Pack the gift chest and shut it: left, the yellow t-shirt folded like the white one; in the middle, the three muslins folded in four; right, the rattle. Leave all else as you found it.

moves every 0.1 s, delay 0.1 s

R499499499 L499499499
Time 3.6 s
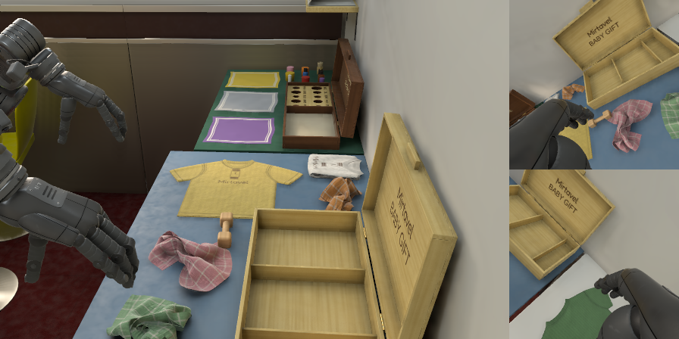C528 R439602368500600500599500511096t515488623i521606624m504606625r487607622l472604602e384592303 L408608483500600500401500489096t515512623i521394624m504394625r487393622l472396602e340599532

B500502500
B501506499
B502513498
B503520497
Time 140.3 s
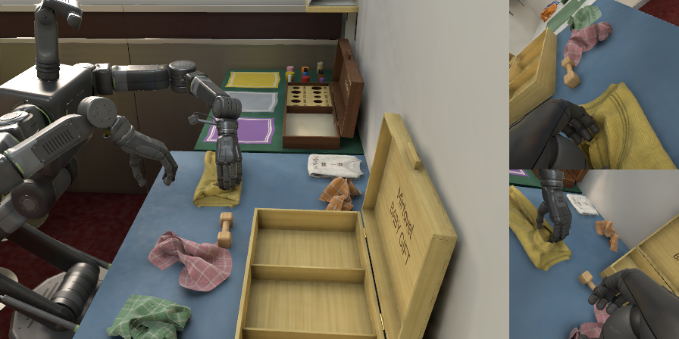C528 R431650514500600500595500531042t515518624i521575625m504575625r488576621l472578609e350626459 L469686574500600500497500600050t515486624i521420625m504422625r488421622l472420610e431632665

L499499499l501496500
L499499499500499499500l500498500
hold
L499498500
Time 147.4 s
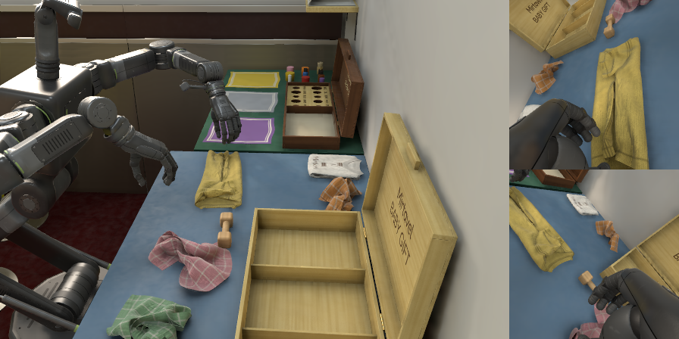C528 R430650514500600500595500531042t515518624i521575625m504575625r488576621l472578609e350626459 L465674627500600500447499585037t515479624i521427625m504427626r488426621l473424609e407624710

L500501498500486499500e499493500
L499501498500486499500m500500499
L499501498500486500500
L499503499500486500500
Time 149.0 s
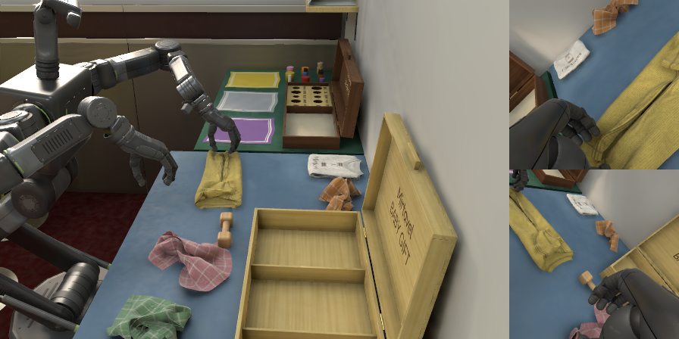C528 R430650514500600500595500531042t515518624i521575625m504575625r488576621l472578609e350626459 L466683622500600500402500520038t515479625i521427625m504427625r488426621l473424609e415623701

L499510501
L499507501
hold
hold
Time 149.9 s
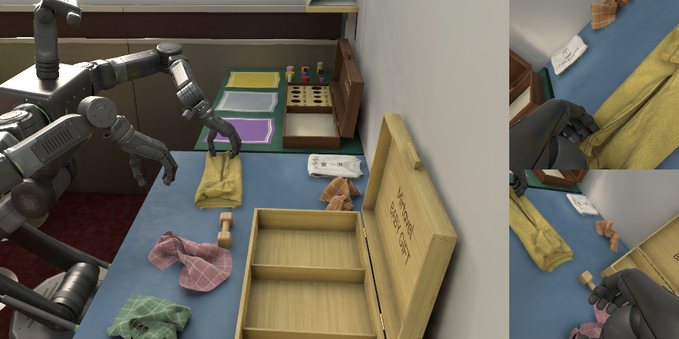C528 R430650514500600500595500531042t515518624i521575625m504575625r488576621l472578609e350626459 L466687622500600500402500519059t515490624i521416625m504416625r488416622l472414609e415625701

Lt500518500i500484500m500483500r500483500l500488496
Lt500513499m500486500r500489500l500488495
Lt500508499i500496500r500492500
Li500497500r500495500l500495498
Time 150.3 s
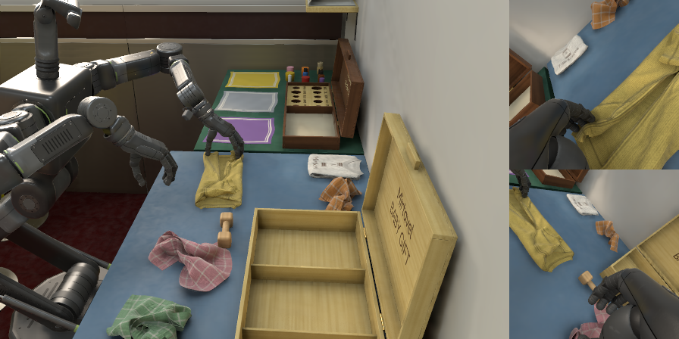C528 R430650514500600500595500531042t515518624i521575625m504575625r488576621l472578609e350626459 L466687622500600500402500519093t515507624i521400625m504398625r488400622l472400605e415625701

Lt500502500i500496500
hold
hold
hold
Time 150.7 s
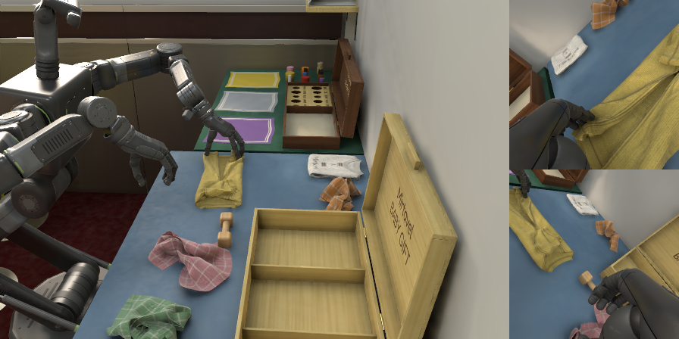C528 R430650514500600500595500531042t515518624i521575625m504575625r488576621l472578609e350626459 L466687622500600500402500519096t515510624i521398625m504397625r488396622l472399604e415625701

hold
hold
hold
hold
hold
L499499501500499500500
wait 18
L498496501499500499500
L498493501
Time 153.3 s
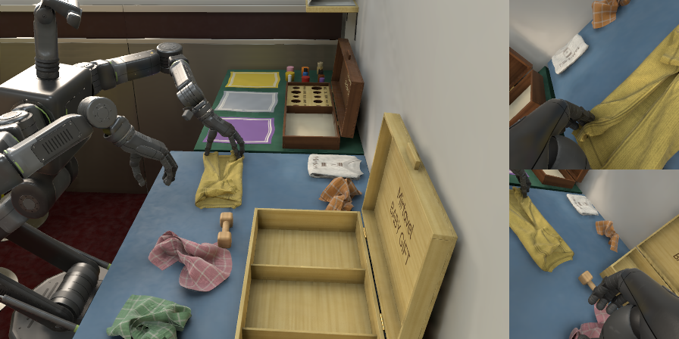C528 R430650514500600500595500531042t515518624i521575625m504575625r488576621l472578609e350626459 L466686623500600500402499519096t515510624i521398626m504397625r488396622l472399604e415625701

L499487501
L499484501e499489500
L499483501
L499485501
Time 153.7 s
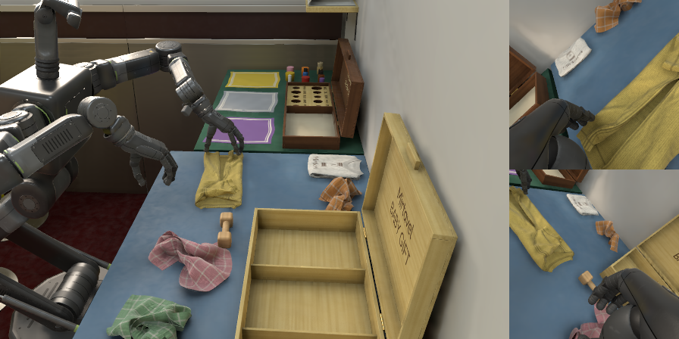C528 R430650514500600500595500531042t515518624i521575625m504575625r488576621l472578609e350626459 L466682623500600500402500518096t515510624i521398626m504397625r488396622l472399604e414623702

L499488502500502500500
L499492503500505500500
L499494503500508500500
L499494503500510500500
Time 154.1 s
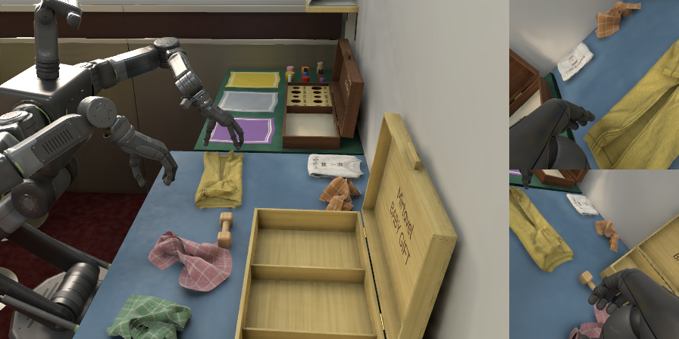C528 R430650514500600500595500531042t515518624i521575625m504575625r488576621l472578609e350626459 L465677623500600500403500523096t515510624i521398626m504397625r488396622l472399604e413621704

L499494503500513499500
L499495503500515500500
L499496504499517500500
L500496504499518500500
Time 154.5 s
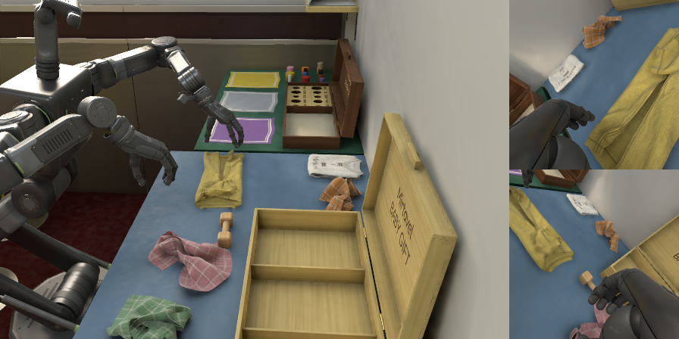C528 R430650514500600500595500531042t515518624i521575625m504575625r488576621l472578609e350626459 L465676624500600500408500539096t515510624i521398626m504397625r488396622l472399604e410621706

L499497504500518500500
L499497503500518500500e495499505
L499498503500518500500
L499498503500518500500
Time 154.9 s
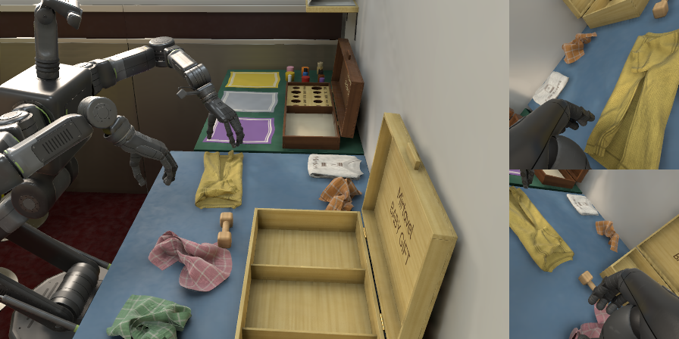C528 R430650514500600500595500531042t515518624i521575625m504575625r488576621l472578609e350626459 L465675625500600499423500564096t515510624i521398626m504397625r488396622l472399604e407621710

L499499503500517500500
L499499503500515500500
L499499502500514500500
L499499502500514500500
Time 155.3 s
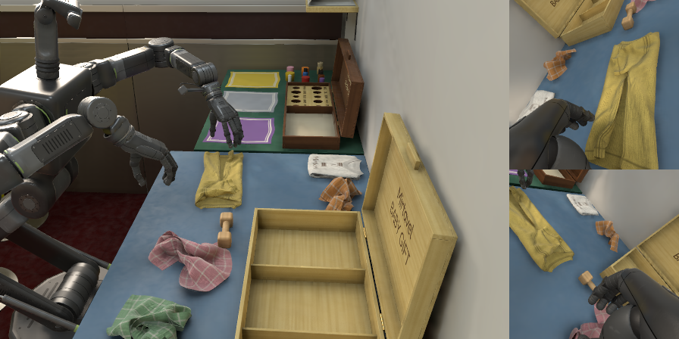C528 R430650514500600500595500531042t515518624i521575625m504575625r488576621l472578609e350626459 L465674626500600500438500579096t515510624i521398626m504397625r488396622l472399604e407623710

L499500502500515500500
L498500502500515500500
L499500502500514500500
L499500502500514499500e503502497
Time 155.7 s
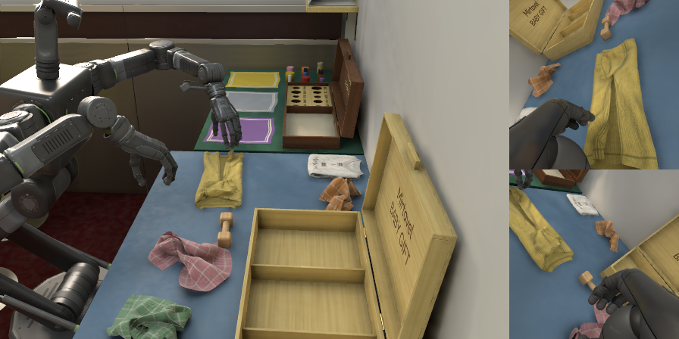C528 R430650514500600500595500531042t515518624i521575625m504575625r488576621l472578609e350626459 L465675627500600500459500591096t515510624i521398626m504397625r488396622l472399604e408626709

L499501502500514500500
L499501502500514500500
L499502502500514500500
L499502502500514500500
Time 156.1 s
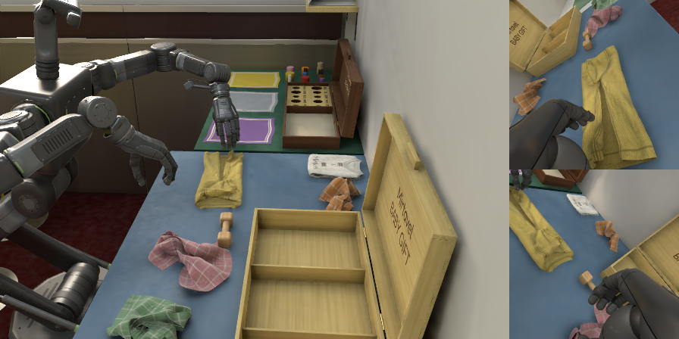C528 R430650514500600500595500531042t515518624i521575625m504575625r488576621l472578609e350626459 L465675628500600500478500598096t515510624i521398626m504397625r488396622l472399604e410627708

L499502502500512500500
L499502502500510500500
L499501501500508500500
L499501501500505500500
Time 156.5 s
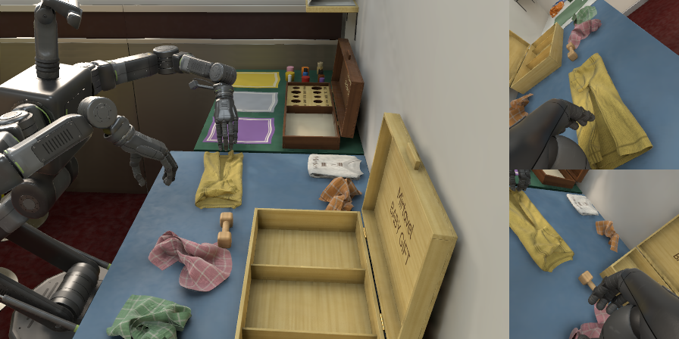C528 R430650514500600500595500531042t515518624i521575625m504575625r488576621l472578609e350626459 L465676628500600499493501600096t515510624i521398626m504397625r488396622l472399604e411629706

L499500501500502500500
hold
hold
L499501500t500493501i500503500m500506500r500505500l500505503
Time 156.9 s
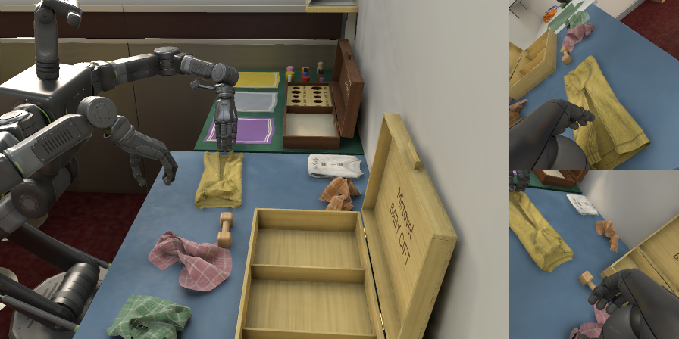C528 R430650514500600500595500531042t515518624i521575625m504575625r488576621l472578609e350626459 L465677628500600499498501600096t515510624i521398626m504397625r488396622l472399604e412629705

L499503500t500487501i500509500m500512500r500511500l500510504
L499504500500501500500t500487500i500508499m500512500r500511500l500510504
L499504500t500490499i500506498m500512500r500511500l500507503
L499504500t500490499i500507499m500512500r500511500l500509501
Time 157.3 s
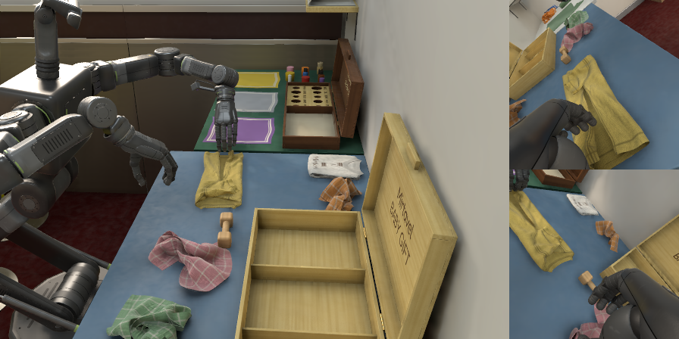C528 R430650514500600500595500531042t515518624i521575625m504575625r488576621l472578609e350626459 L465679628500600500499500600073t515496625i521408626m504409625r488407622l472409608e412630705

L499504500t500487500i500511500m500512500r500511500l500513501
L499504500t500487500i500513500m500512500r500512500l500511500
L499504500500501500500i500512500m500505500r500511500l500503500e500498500
L499504500t500498500i500505500m500505500r500505500l500503500
